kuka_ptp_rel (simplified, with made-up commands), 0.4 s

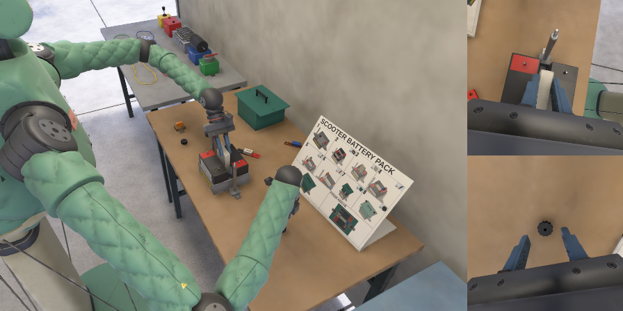R joints 42 59 -55 107 -114 89 -75, 704 -390 58, 0 0 -100, 90 43 0, 54. L joints 72 36 -89 116 -102 56 -12, 636 -64 155, 0 -53 -85, -100 0 0, 21. Torso joints 810. Base. Camera 223 -990 1018, 33 68 -66, 90 -44 -1

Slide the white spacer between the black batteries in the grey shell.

L: PTP_REL {A1 0.05, A2 -0.21, A3 -0.23, A4 -0.05, A5 -0.45, A6 0.30, A7 0.31}
L: GRIP(0.0)
